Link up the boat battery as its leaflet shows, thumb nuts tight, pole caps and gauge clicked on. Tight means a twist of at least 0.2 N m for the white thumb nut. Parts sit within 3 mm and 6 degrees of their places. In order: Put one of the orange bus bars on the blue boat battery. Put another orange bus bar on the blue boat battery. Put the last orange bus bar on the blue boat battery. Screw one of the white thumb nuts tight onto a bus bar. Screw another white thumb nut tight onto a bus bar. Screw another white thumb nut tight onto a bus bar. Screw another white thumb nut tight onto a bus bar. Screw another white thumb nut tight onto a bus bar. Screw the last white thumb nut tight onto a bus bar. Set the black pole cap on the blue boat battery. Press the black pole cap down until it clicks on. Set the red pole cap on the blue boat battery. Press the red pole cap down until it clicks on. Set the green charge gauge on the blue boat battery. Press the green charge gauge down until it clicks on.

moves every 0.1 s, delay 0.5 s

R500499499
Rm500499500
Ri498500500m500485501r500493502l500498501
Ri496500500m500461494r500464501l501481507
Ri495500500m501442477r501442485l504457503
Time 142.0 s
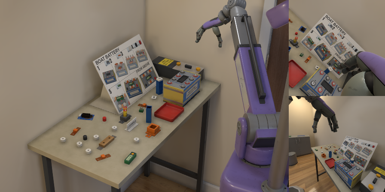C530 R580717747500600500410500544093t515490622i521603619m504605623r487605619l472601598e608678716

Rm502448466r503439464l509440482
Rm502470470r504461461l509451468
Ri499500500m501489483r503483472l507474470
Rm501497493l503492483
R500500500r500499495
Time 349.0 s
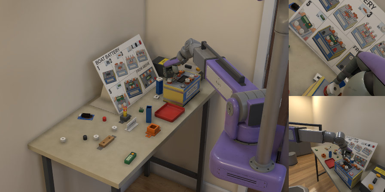C530 R537779772500600499410500544002t513531621i516563622m507532572r492529566l483531557e570728740

R500499500500507500500t509524490i502478493
R501499500500507500500t510529486i505474491
R500499500500507500500i505473490l500500501
R500499500500507499500t509529486i505472490
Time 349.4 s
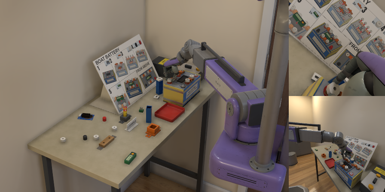C530 R537779773500600500415500552002t513531621i518563623m507533570r492528564l483531557e570728737

R500499499500506500500t510531485i506471489
R501499499501504500500t510532483i506470488
hold
hold
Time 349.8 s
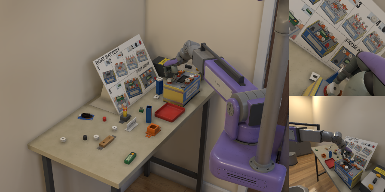C530 R537779773500600500421500561002t514531621i515564622m507533570r492528564l483531556e569729735

R500499500
hold
R500499500500502500500t511531484i506471489
R501499500500504500500
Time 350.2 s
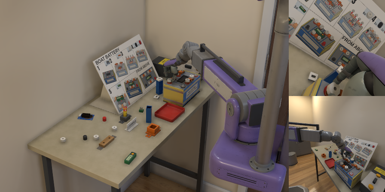C530 R537779773500600500425500566002t513531621i516563622m507533570r492528564l483531556e568728733

R501499499500506500500
R500499499500508500500
R500499500500508500500
R500499499500508500500
R500499499500508500500
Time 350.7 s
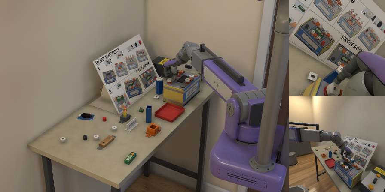C530 R537779773500600500426500568002t514531621i516563622m507533570r492528564l483531556e568729733

R500499500500507500500
R501499500500507500500t511531485i505472490
R501499499500508500500
R500499499500508499500
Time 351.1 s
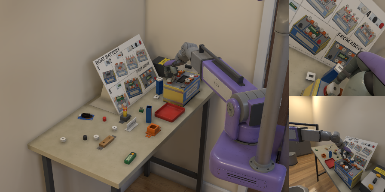C530 R537779773500600500434500575002t514531621i516563622m507533570r492528564l483531556e566729730

R500499500500507499500t512529486i504472490
R500499500500507500500t513527487i504474491
R500499500500508500500t513526488i502476492
R500499500500508500500t513525489i503479493
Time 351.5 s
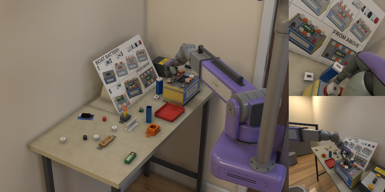C530 R537779773500600500442500582002t513531621i516564622m507533570r492528564l483531556e565729728

R501499499500508500500i503480494
R501499499500506500500t513525489
R500499500500504500500t514530486i505474491
Rt514532484i505471489
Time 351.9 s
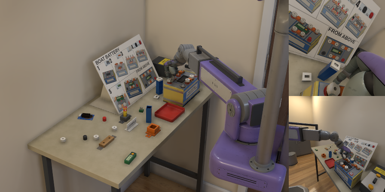C530 R537779773500600500451500587003t513531621i515563622m507533570r492528564l483531556e563728727

Rt514533483
hold
R500499499500502500500t514534482i504470488
R500499499500505500500i504469487
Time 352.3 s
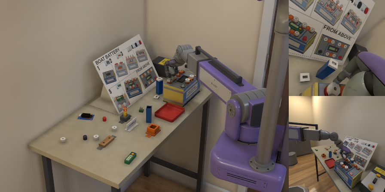C530 R537779773500600500458500591003t513531621i515563622m507533570r492528564l483531556e561728726

R500499499500508500500
R500499499500508499500
R500499499500508499500
R501499499500509500500t516533482i505470488
R501499499500509500500i505471489
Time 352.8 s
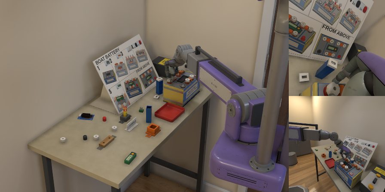C530 R537779773500600500461500592003t513531621i517563622m507533570r492528564l483531556e561728725

R500499499500509500500
R500499499500507500500t517532483i505472490
hold
R501499500500502500500t517531484i505473490
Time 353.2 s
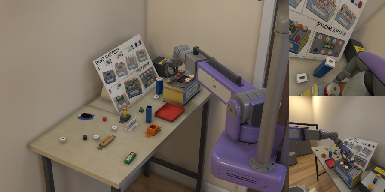C530 R537779773500600500471500596003t512531621i517563622m507533570r492528564l483531556e559728724

Rt516529486i504475492
Rt515527488i503477493
Rt515526488i503478493
Rt512521492i502483495
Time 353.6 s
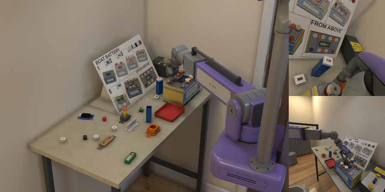C530 R537779773500600500479500598003t513531621i516563622m507533570r492528564l483531556e557728723

Rt505508498i501493499r500500499
Rt501500500i500501500r500499500l500500499
Rt501500500r499500500l500500499
Rt501500500i499501500r500501500l500500501
Rt501500499i499501500r500501500l500500501
Rt501498499i499503500
Rt502493499i499507500m500500503r500500503l500500503
Rt503494500i499508500m500501510r499501505l500500504
